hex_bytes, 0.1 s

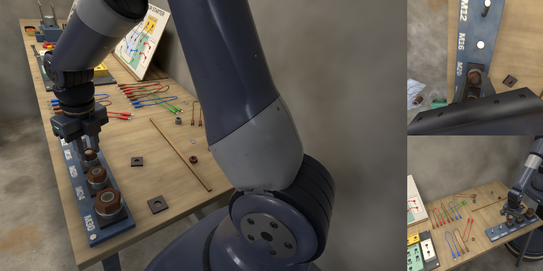R -240 413 433, 0 100 1, 50 0 87, 29. Base. Camera 483, 9 59 80, 99 -15 0

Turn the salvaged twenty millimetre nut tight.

8008008007FA7FBAA8FF5800800800
